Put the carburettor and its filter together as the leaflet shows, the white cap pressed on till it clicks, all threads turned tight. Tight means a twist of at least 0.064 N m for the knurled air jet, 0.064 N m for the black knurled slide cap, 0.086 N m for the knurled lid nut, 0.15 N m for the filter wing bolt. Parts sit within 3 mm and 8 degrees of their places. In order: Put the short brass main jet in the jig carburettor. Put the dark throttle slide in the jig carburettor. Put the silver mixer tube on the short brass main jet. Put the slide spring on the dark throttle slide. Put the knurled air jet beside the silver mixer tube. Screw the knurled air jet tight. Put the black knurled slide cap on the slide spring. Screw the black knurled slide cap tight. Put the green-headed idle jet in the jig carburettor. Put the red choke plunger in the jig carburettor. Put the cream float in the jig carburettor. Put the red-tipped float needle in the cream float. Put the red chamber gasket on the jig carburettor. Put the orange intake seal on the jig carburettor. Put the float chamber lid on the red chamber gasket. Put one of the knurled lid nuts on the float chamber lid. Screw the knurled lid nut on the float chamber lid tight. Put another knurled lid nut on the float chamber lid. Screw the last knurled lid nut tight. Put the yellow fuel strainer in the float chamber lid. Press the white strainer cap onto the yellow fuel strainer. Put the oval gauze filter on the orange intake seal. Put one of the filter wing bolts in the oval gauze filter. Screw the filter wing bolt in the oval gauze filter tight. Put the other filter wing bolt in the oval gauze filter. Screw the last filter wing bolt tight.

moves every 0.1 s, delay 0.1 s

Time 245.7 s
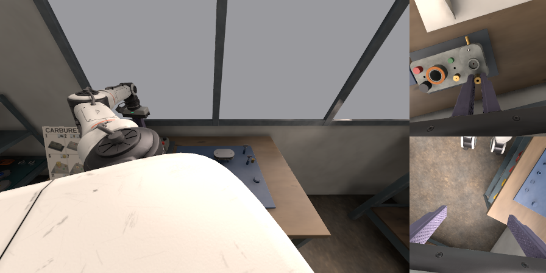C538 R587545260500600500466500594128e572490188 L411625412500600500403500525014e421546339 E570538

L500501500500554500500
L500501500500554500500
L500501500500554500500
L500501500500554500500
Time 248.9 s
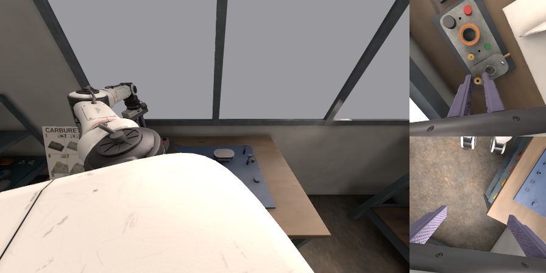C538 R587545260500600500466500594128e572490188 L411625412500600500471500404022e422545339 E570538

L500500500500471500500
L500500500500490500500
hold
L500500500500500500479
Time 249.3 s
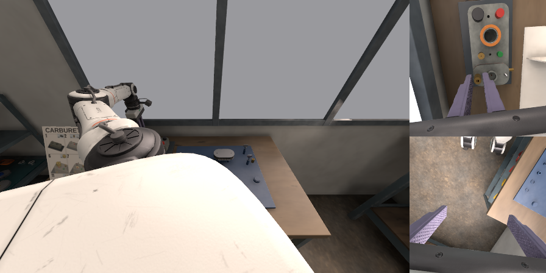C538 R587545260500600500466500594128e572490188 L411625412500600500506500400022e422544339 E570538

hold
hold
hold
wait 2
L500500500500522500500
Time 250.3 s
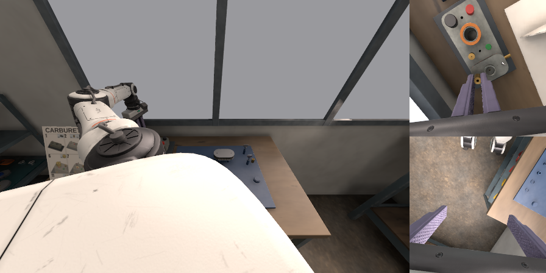C538 R587545260500600500466500594128e572490188 L411625412500600500456500410014e421545339 E570538

L500500500500551500500
L500500500500551500500
L500500500500550500500
L500500500500550500500
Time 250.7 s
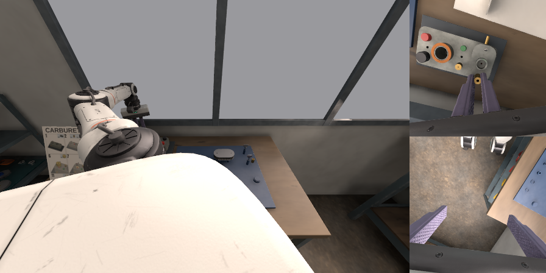C538 R587545260500600500466500594128e572490188 L411625412500600500405500468014e421545339 E570538

L500500500500551500500
L500500500500551500500
L500500500500551500500
L500500500500551500500
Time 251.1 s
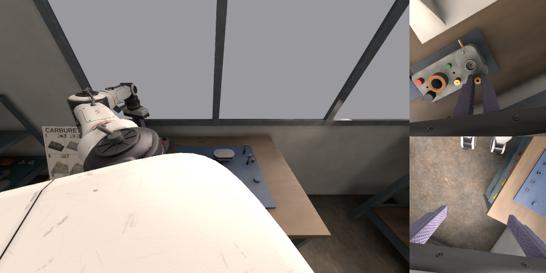C538 R587545260500600500466500594128e572490188 L411625412500600500410500544014e421546338 E570538

L500500500500551500500
L500500500500551500500
L500500500500550500500
L500500500500550500500
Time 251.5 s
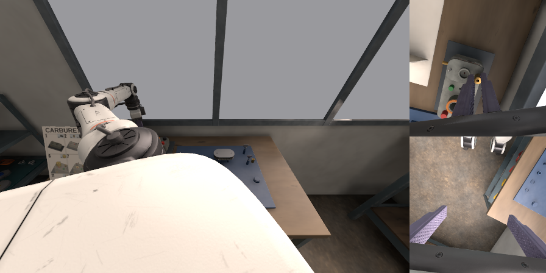C538 R587545260500600500466500594128e572490188 L411625412500600500468500595014e421547338 E570538

L500500500500551500500
L500500500500551500500
L500500500500547500510
L500500500500529500508
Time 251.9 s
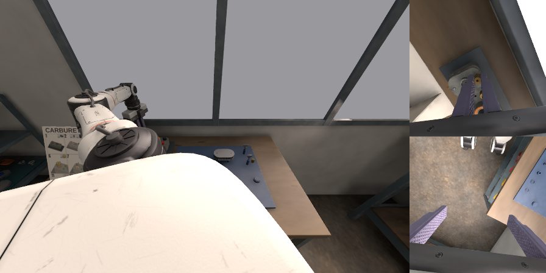C538 R587545260500600500466500594128e572490188 L411625412500600500543500590014e421547338 E570538

L500500500500510500500
hold
hold
hold
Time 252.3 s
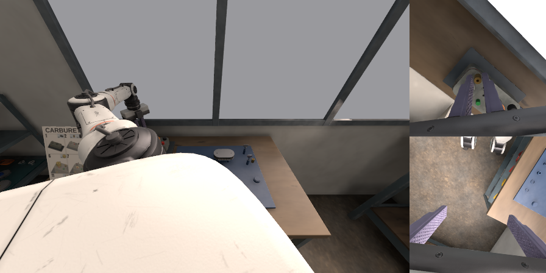C538 R587545260500600500466500594128e572490188 L411625412500600500565500576022e421547338 E570538

L500500500500496500500
L500500500500478500500
L500500500500459500500e500496500
L500500500500451500500
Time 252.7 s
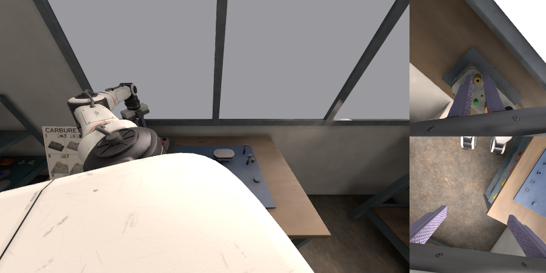C538 R587545260500600500466500594128e572490188 L411625412500600500553500585022e421547338 E570538

L500500500500450500500
L500500500500449500500
L500500500500449500500
L500500500500449500500
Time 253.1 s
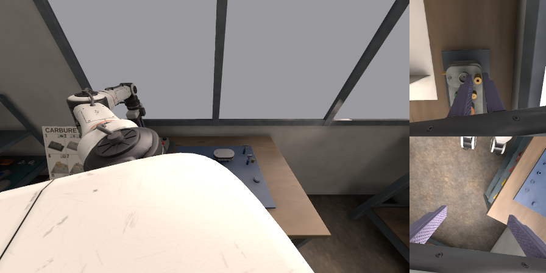C538 R587545260500600500466500594128e572490188 L411625412500600500480500598022e421546338 E570538

L500500500500449500500
L500500500500450500500
L500500500500450500500
L500500500500449500500
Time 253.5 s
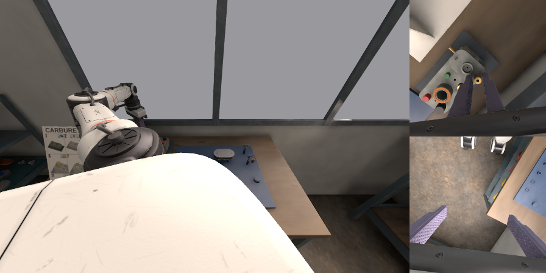C538 R587545260500600500466500594128e572490188 L411625412500600500417500555022e421546338 E570538

L500500500500449500500
L500500500500449499500
L500500500500449499500
L500500499500449500500
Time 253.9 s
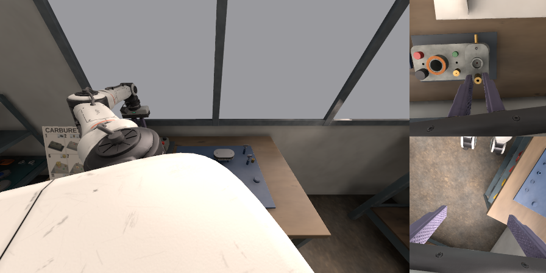C538 R587545260500600500466500594128e572490188 L411625412500600500402500480022e421546338 E570538

L500500499500450500500e500495502
L500500500500450500500
L500500500500449500500
L500500500500449500500
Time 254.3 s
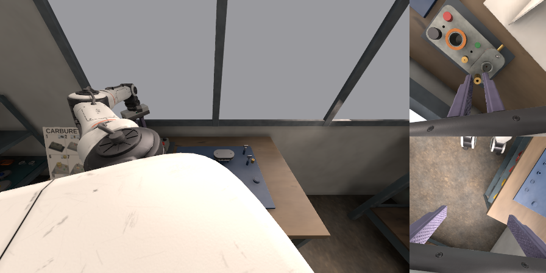C538 R587546260500600500466500594128e572490188 L411626412500600500444500417022e421545339 E570538

L500500500500453500500
L500500500500471500500
L500500500500490500500
hold
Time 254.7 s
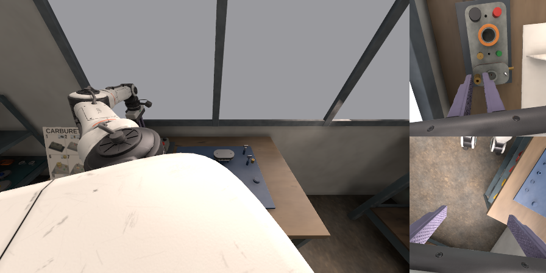C538 R587546260500600500466500594128e572490187 L411626412500600500505500400022e422545339 E570538

L500500500500501500479
hold
hold
L500500500
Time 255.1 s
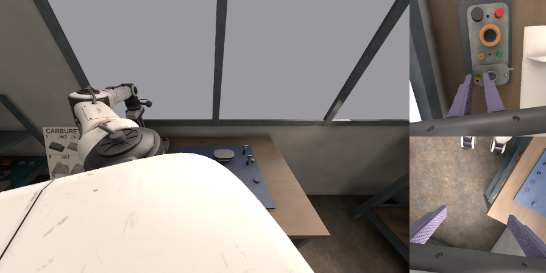C538 R587546260500600500466500594128e572490187 L411626412500600500506500400015e422545339 E570538

hold
hold
L500500500500521500500
L500500500500543500500
L500500500500550500500
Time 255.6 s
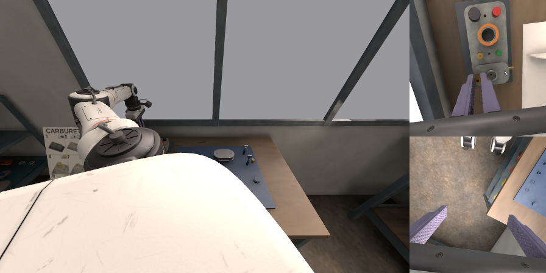C538 R587546260500600500466500594128e572490187 L411626412500600500492500400014e422545339 E570538

L500500500500551500500
L500500500500551500500
L500500500500550500500
L500500500500550500500
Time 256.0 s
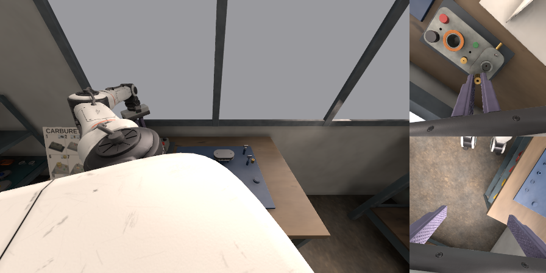C538 R587546260500600500466500594128e572490188 L411626412500600500425500434014e421546338 E570538

L500500500500551500500
L500500500500551500500
L500500500500551500500
L500500500500551500500
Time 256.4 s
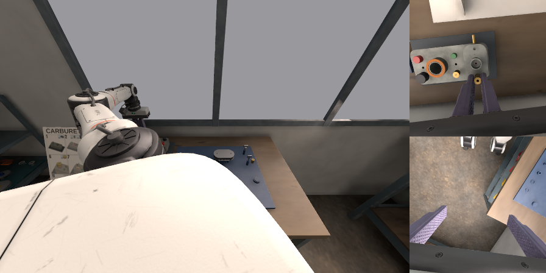C538 R587546260500600500466500594128e572490188 L411626412500600500400500506014e421546338 E570538

L500500500500551500500
L500500500500551500500
L500500500500550500500
L500500500500550500500
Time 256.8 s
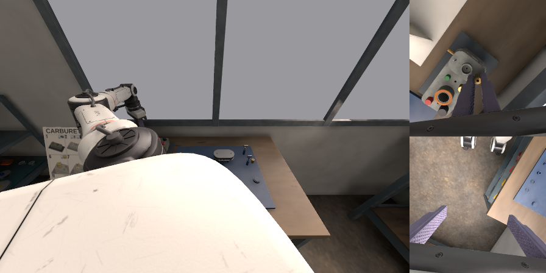C538 R587546260500600500466500594128e572490188 L411626412500600500434500575014e421547338 E570538

L500500500500551500500
L500500500500551500500
L500500500500551500500
L500500500500551500500
